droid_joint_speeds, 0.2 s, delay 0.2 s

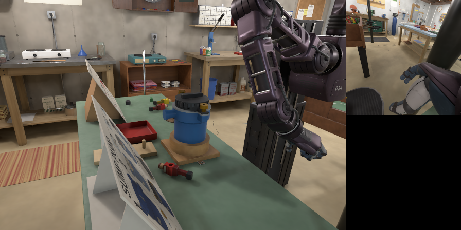R joints 10 121 -70 124 4 39 81, 197 -310 914, -29 41 -86, 81 59 1, 52, tips 12 7 105, 20 72 106, 6 72 106, -8 34 55, -18 33 50. Torso joints 648. Base. Camera 501 -923 1245, -80 46 -37, 49 87 3

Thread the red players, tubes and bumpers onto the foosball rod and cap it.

[-0.81, -0.05, 0.27, -1.04, -0.73, 0.82, -1.36, 0.36, 0.000, 0.000, 0.000, 0.000, 0.000, 0.000, 0.000, 0.000, 0.000, 0.000, 0.000, 0.000, 0.000, 0.000, 0.000, -0.003, 0.000, 0.000, 0.00]
